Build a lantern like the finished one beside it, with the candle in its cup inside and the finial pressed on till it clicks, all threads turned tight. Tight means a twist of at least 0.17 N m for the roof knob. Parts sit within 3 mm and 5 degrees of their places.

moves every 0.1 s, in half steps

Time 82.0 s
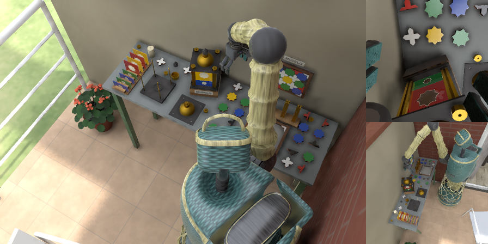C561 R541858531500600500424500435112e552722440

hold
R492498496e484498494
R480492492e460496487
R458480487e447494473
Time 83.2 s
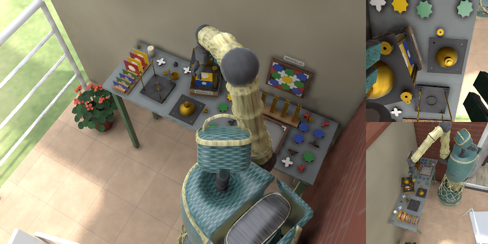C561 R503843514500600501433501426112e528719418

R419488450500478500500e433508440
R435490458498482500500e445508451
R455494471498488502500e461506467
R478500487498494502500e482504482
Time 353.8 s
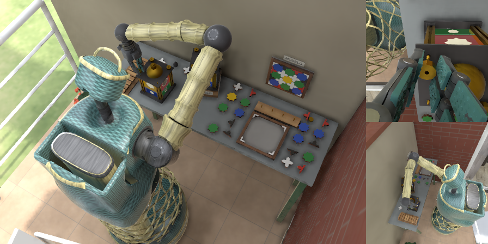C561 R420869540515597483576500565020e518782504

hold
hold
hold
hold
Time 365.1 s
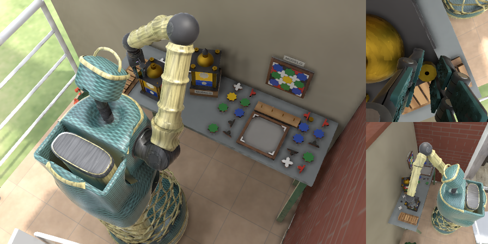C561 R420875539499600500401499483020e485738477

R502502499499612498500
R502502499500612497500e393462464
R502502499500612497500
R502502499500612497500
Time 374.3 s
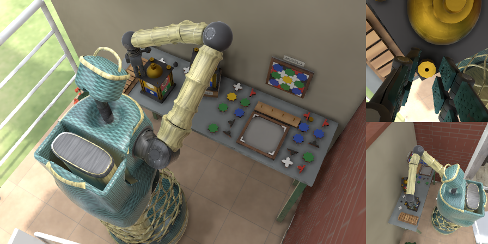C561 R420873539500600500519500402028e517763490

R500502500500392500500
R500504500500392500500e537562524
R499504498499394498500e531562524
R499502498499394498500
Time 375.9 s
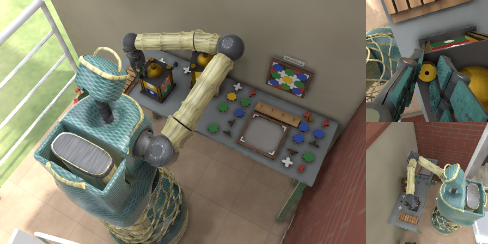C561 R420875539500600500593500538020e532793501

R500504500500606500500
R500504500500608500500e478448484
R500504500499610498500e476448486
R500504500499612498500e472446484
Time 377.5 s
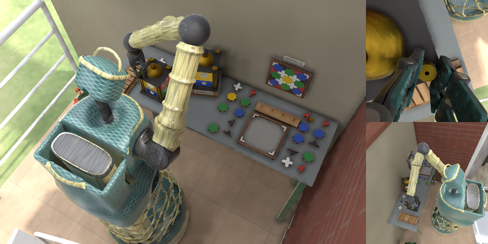C561 R420875539499600500403499477020e495744481

R502502499500610497500
R502502499500610497500
R502502499499610498500e396456464
R502502499499610498500e397464466
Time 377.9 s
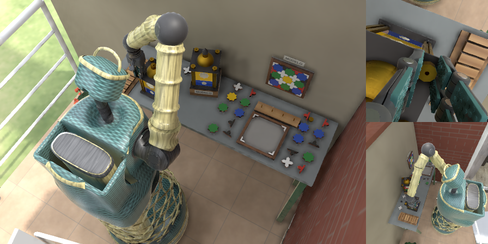C561 R420876539499600500417499556020e475733474

R502502499500610497500e396470467
R502502499499610496500
R502502499499610498500
R502502499500582497500
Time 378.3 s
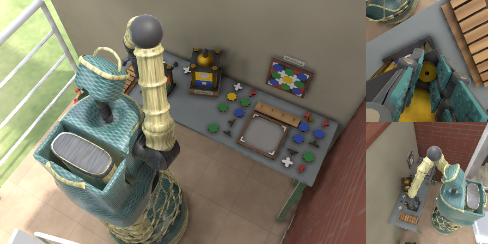C561 R420876539499600500482500598020e454728467

R502502499500538497500
hold
hold
R502502499500498500510
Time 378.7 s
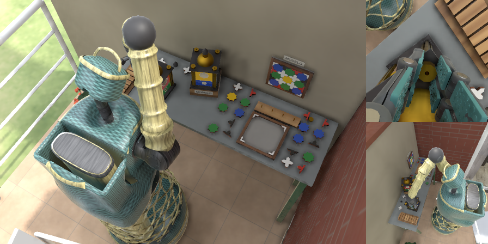C561 R420876539500600500491500600020e448727465

R502502499500498500508
R500502500
hold
R497500500499490498500
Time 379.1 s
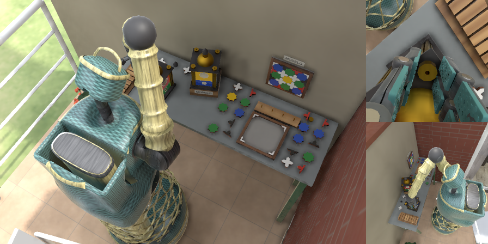C561 R420876539500600500490500599028e449728465

R499490498500450500500e553502507
R500482500500410500500e597506513
R503488500500392500500e607516523
R501496502500388500500e603526531
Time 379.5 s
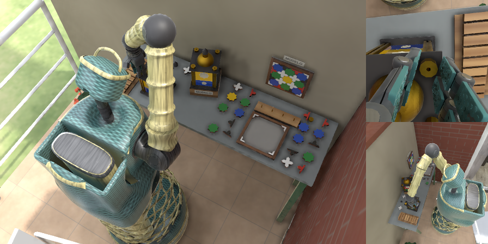C561 R420873539500600500439500579028e465729468

R498502501500390500500
R497502500500390500500e600540536
R500502500500392500500
R501502502500392500500
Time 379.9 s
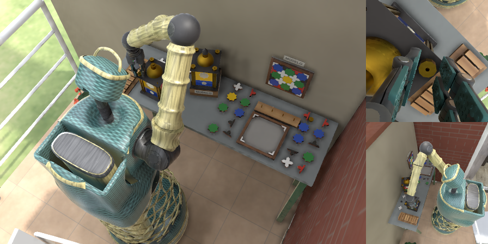C561 R420873539500600501400500499028e486737475

R500502500499390498500e589556539
R497502500499390498500
R500504500498390501500e580564537
R500504500498392501500e574566533
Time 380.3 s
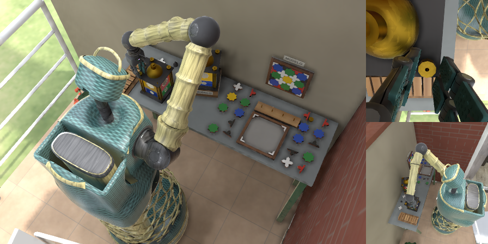C561 R420873539500600500433500425028e504750484

R500502500500392500500
R499502498500390500500e559564530
R499502498500390500500
R500504500500392500500e548566529
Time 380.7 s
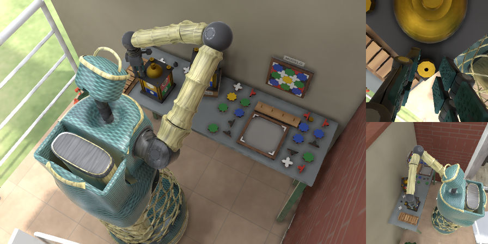C561 R420872539501600500509500400028e517763490

R498502501500390500500
R498502501500390500500e538564526
R500502500500390500500
R500504500500390500500e530560522
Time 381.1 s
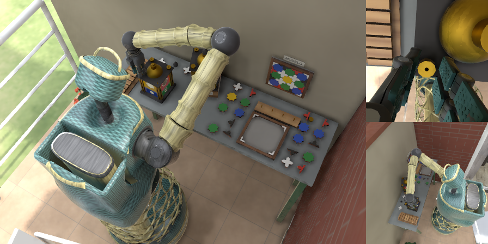C561 R420872540500600500579500439028e525777495

R500502500500390500500
R499502498500390500500e522556521
R499502498500392500500e520556520
R500506500499394498500e518554519
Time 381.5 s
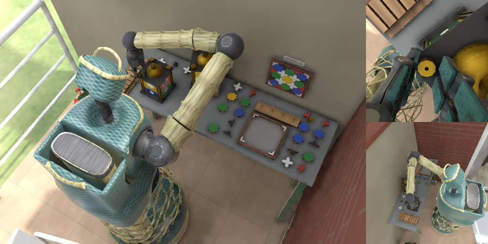C561 R420872539500600500600500506028e531789500

R500514500499394498500
R498522501500398500489e512554519
R497518500500436500500e508540514
R500508500500478500500e504514505
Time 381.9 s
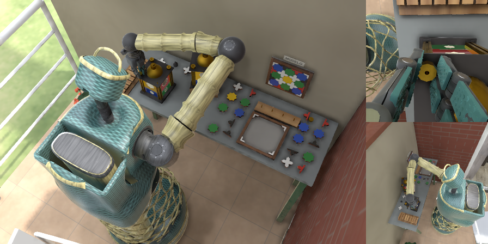C561 R420875539500600500573500568021e533799503

hold
R500504500500508500500
R500504500500544500495
R500504500500584500500e490466490
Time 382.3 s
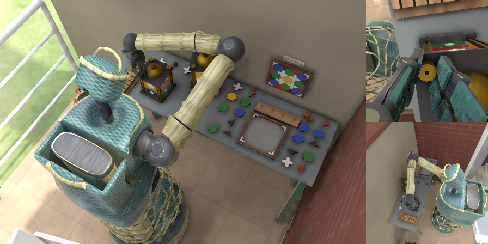C561 R420875539500600500586500551021e533797503

R500504500500604500500
R500504500500608500500e483450485
R500504500500612500500e483452485
R500504500499612498500
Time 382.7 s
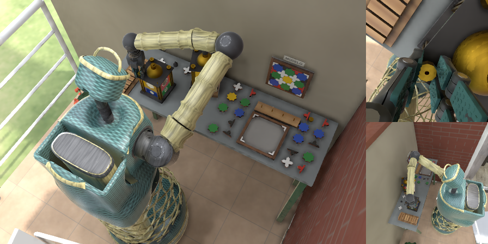C561 R420875539500600500599500483021e530788500

R500504500499612498500e475446484
R500504500500610497500
R500504500500610497500e470440481
R500504500500608500500
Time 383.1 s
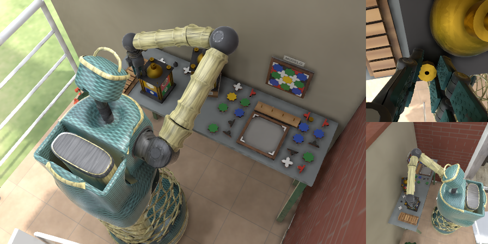C561 R420875539500600500555500416021e524776496

R500504500500610500500e463442478
R500504500499614498500e457440478
R500504500499614498500
R500504500500614497500e443432473
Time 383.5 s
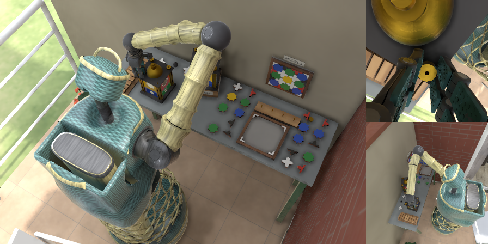C561 R420875539500600500465500406021e515763490

R502504499500614497500
R502504499500616497500e433432469
R502504499500614497500
R502504499499616498500
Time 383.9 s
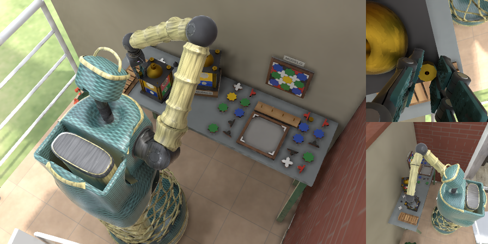C561 R420875539499600500406499466020e502749484

R502504499499614498500e410438466
R502504499500614497500e405442465
R502504499500616497500
R502504499500614497500e393452464
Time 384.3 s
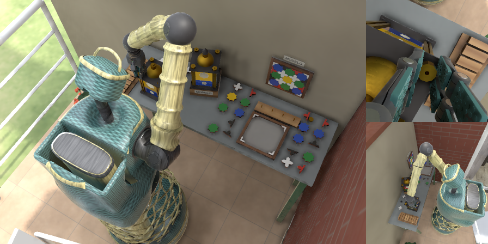C561 R420875539499600500413499549020e483737476

R502504499500614497500
R502504499499616498500e389466465
R502504499499616498500
R502504499498616497500e387480469
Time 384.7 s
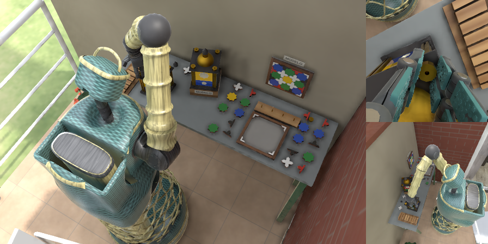C561 R420875539499600500480500598021e461729469

R502504499499594496500
R502502499500550497500
hold
hold
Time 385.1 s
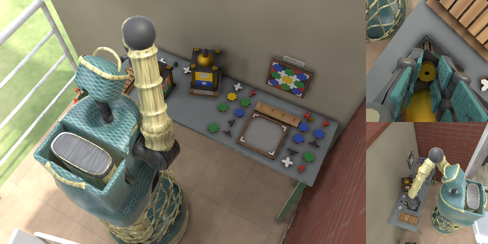C561 R420876539500600500512500599022e449728465

R502502499500502500510
R502502499499500498506
hold
R500502500500500500500
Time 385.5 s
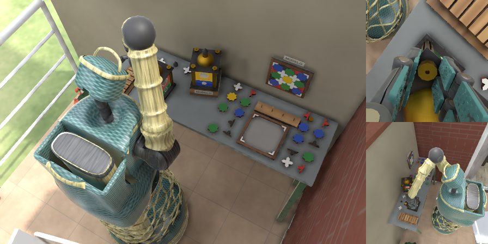C561 R420876539500600500513500599028e448728465

R497502500500496500500
R499492498500462500500e542502505
R500482500500424500500e581504510
R503486500500404500500e596510516
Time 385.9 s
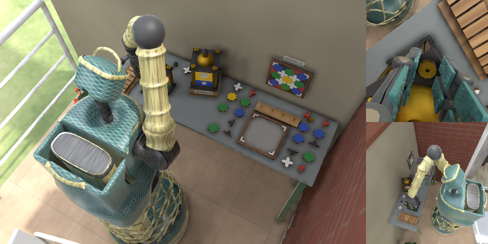C561 R420873539501600500484500599028e457728466

R501496502500400500500
R498502501498400501500
R497502500498402501500e591532533
R500502500500402500500
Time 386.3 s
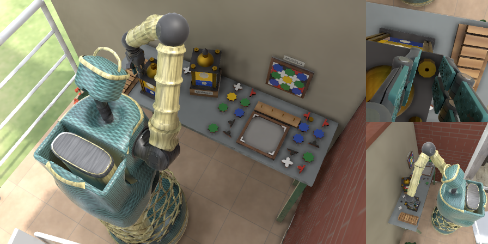C561 R420873539500600500416500554028e477733472

R500502500500402500500e587542534
R497502500500402500500
R500504500500400500500e584550536
R500514500500402500500
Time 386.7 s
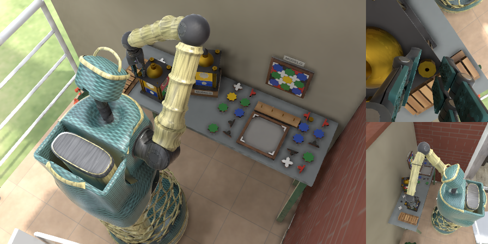C561 R420873539500600500401500483028e495742479

R500522500500406500489e563558542
R498520501500438500500
R500508500500476500500
hold
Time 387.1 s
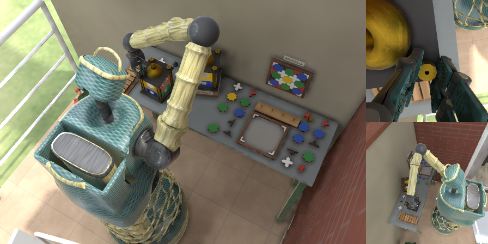C561 R420875539500600500415500448022e504751485

R502506499500506500500
R502506499500540500494
R500506500499582498500e442456477
R500504500499604498500
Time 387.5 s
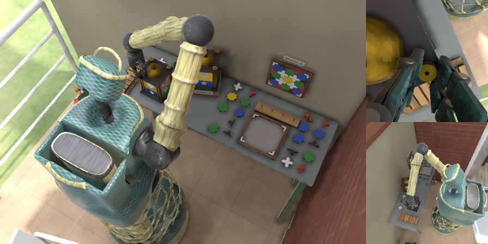C561 R420876539500600500401500484021e498747483

R502504499500608497500e412444465
R502502499502610499500
R502502499502606499500
R502502499499570498500
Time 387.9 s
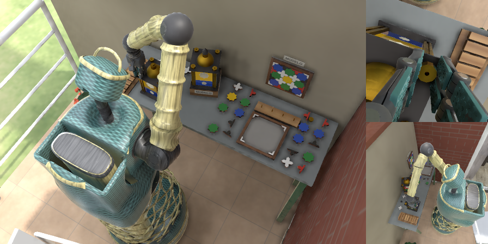C561 R420876539500600500413499549021e480736475

R502500499499528498500e477490493
hold
hold
R502500499500540500500
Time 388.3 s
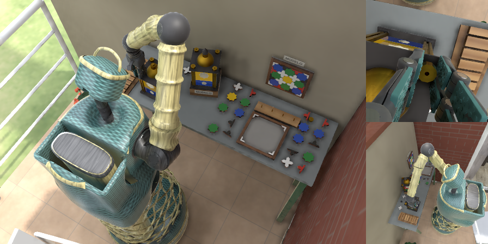C561 R420876539500600500420500559020e477735475

R502500499500572500500e434476478
R502500499500556497500
hold
R502500499500506500500
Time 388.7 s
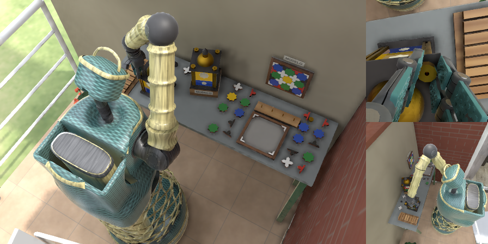C561 R420876539501600500444500583021e468731472

hold
R502500499500502500510
R502500499500502500507
hold
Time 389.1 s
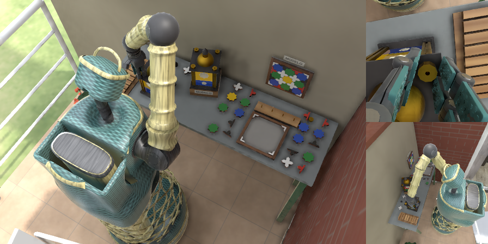C561 R420876539500600500445500583028e468731471

hold
R498500501
R498486501
R502466499
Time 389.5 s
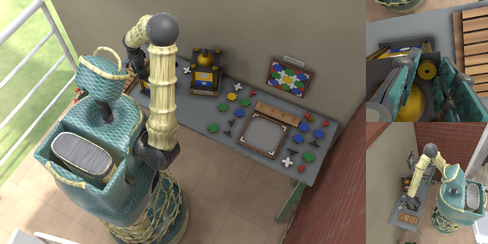C561 R420873539500600500445500584028e468731470

R510438497e531484458
R521420494500500500506e545482444
R538428490500498500500e552484444
R555450485500494500500e556490451
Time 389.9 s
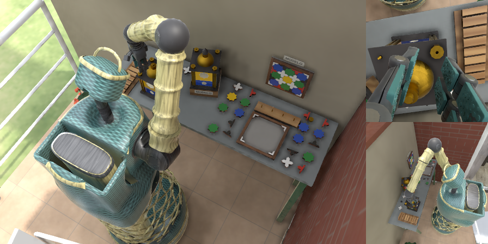C561 R426858538500600500444500583034e477727460

R560472486499484498500e564498462
R565486485499474498500
R580494478500470500500
R596494473500470500500
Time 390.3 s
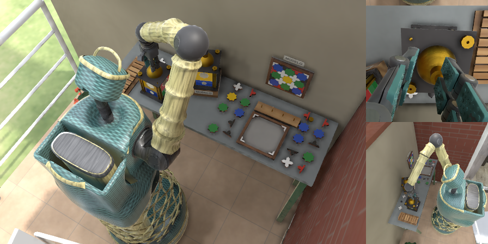C561 R442854534500600501430500571034e493728451

R605492472499472498500e600520450
R607494472499472498500e602526448
R607496475499472498500e597530442
R607494472499472498500e592534439
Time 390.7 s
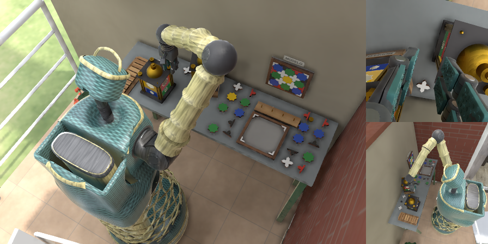C561 R466853528500600500416500555034e515733439

R605494472499472498500e588536434
R607494472499472498500e584540432
R609494473499472498500e580544430
R607492472500472497500e574546429
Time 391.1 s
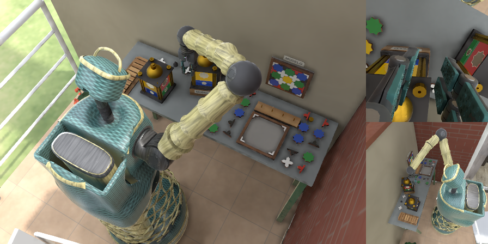C561 R489851521499600500407500536034e534742424

R607492472500472497500e570550427
R606492473499472498500e564554430
R607494475499472498500e558556432
R607494475499472498500e554556435
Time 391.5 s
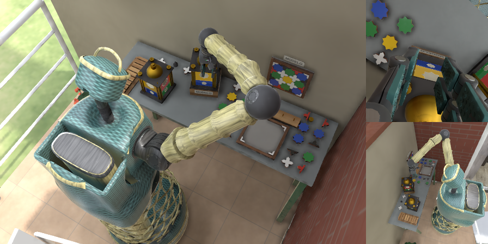C561 R512849515500600500401499515034e549755408

R607492472499472498500e548556435
R607492472500472497500e542556437
R606494473500472497500e537556440
R607492475499472498500e534556446
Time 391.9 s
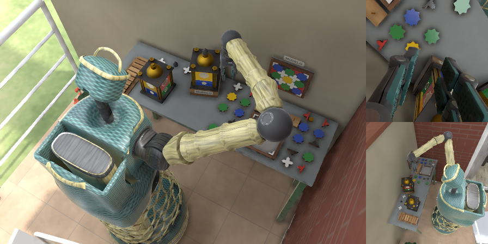C561 R535847509500600500400500494034e559768394

R607492475499472498500e542574450
R609492473500472497500e546584454
R609494473500472497500e535572460
R607492475499472498500e521554466
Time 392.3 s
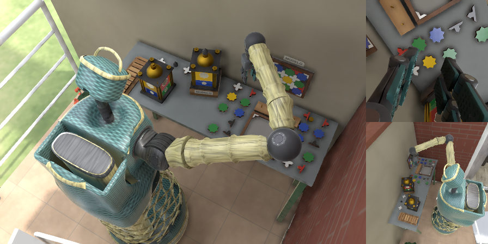C561 R556846504500600501403500476034e568784384

R606490473499472498500e515544471
R606490473499472498500e512538473
R609492473500472497500e510534480
R609494473500472497500e508530484
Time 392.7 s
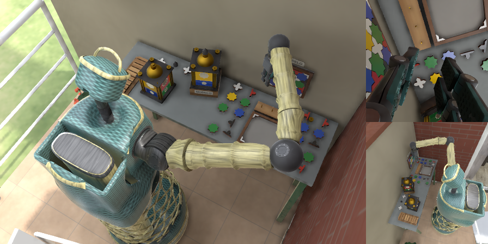C561 R582844497499600500411499454034e571794378

R607490475499472498500e507524489
R607490475499472498500e507520492
R606490473500472497500e506514498
R607490475500472497500e504508502
